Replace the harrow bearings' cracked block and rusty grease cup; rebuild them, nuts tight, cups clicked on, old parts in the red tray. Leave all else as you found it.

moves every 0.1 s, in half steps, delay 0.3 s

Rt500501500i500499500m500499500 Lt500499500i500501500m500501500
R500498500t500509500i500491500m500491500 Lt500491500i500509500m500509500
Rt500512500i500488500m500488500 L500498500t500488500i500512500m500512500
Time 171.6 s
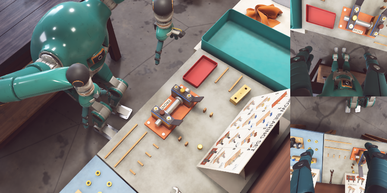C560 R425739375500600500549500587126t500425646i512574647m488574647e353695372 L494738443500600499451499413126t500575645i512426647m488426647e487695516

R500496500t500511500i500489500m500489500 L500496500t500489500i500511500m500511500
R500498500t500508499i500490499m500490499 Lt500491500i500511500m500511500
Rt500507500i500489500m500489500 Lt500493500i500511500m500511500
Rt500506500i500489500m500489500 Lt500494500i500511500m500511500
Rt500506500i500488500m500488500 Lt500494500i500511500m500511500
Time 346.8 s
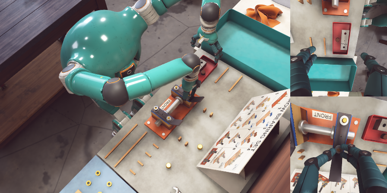C560 R515777410500600499541501591010t500485646i512513647m488511646e452703371 L537759452500600500425500567115t500566645i512435646m488435647e544714525

R502502499499384498500t500498500i500502500m500503500
R501502502499382498500
R500502500497382499500
R500500500497382499500
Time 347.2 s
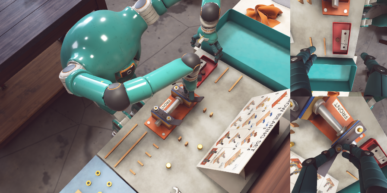C560 R515776410500600500464500593018t500481645i512517647m488516646e453708368 L537759452500600500425500567115t500566645i512435647m488435647e544714525

R500500500500382500500
R501502502500382500500e504518494
R501502502499382498500
R499500503499382498500
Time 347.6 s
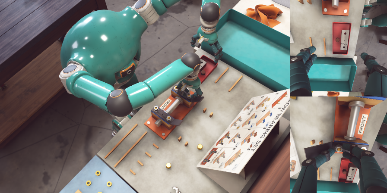C560 R515776410500600500405500532019t500481645i512518647m488517646e454714365 L537759452500600500425500567115t500566645i512435647m488435647e544714525

R498500501499382498500
R498500501499380498500
R498502501500382500500
R498502501500384500500e503514497
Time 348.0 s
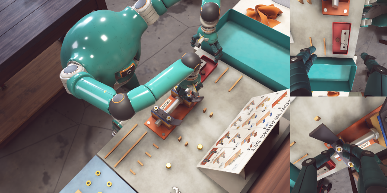C560 R515776410500600500415500447019t500481645i512518647m488517646e455718364 L537759452500600500425500567115t500566645i512435646m488435647e544714525

R498500501499382498500
R498498501499382498500
R500502500499382498500
R500502500500382500500
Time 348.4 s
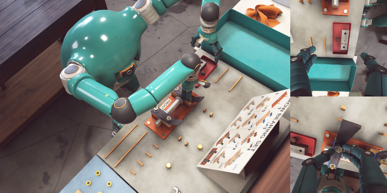C560 R515776410500600500487500401019t500481645i512518647m488517646e456722363 L537759452500600500425500567115t500566645i512435647m488435647e544714525

R497500499500382500500e504514499
R497500499500382500500
R499500498499382498500
R500504500499388498500e501510497
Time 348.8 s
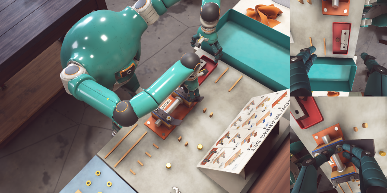C560 R515776410500600500568500427019t500481645i512518647m488517646e457726362 L537759452500600500425500567115t500566645i512435646m488435647e544714525

R500510500500400500500
R500508500500440500500
R499504498500478500500
hold
